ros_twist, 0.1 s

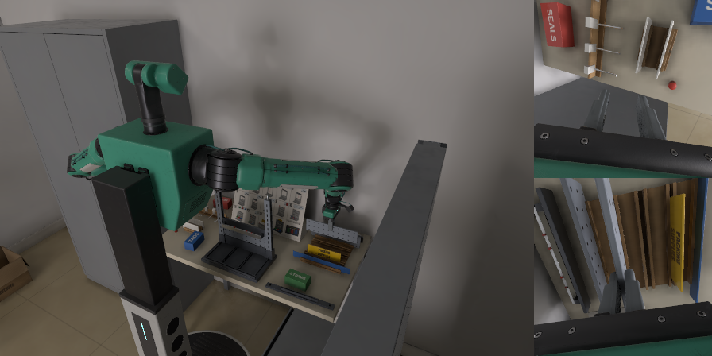R 626 -424 125, 1 0 -100, -100 0 -1, 7. L 448 349 185, 35 -1 -94, -94 2 -35, 36. Base. Camera -706 -856 1149, 76 44 -48, 49 -87 -4

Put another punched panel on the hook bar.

right_twist: {linear: {x: -0.074, y: 0.079, z: 0.192}, angular: {x: -0.05, y: -0.13, z: -0.01}}
right_gripper: {position: 0.000}
left_twist: {linear: {x: 0.000, y: 0.000, z: 0.000}, angular: {x: 0.00, y: 0.00, z: 0.00}}
left_gripper: {position: 0.036}
cmd_vel: {linear: {x: 0.000, y: 0.000}, angular: {z: 0.00}}
